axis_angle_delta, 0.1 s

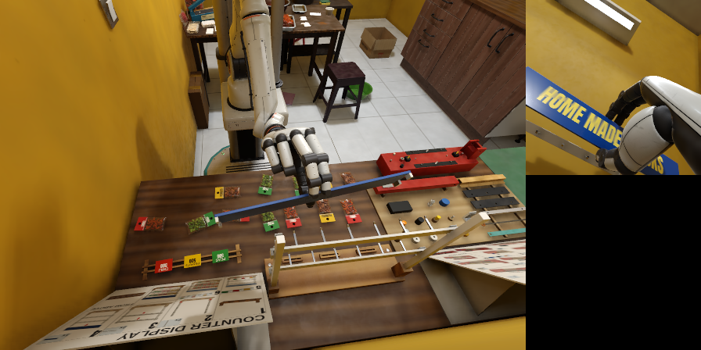R 767 88 343, 96 11 -27, 27 -1 96, 55, tips 21 23 177, 34 99 178, 9 99 178, -14 61 79, -31 60 72. Base. Camera 1013 -53 743, -60 9 -79, 14 99 1

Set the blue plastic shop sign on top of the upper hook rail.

position: 1.8 4.1 2.8; rotation: -0.09 -0.88 -0.46 8.7; gripper: 4.1; thumb: 0.1 1.4 -0.2; index: -0.1 -0.7 -0.1; middle: 0.0 -0.6 -0.2; ring: 0.0 0.0 0.0; little: 0.1 0.0 0.0
base: 0.0 0.0 0.0
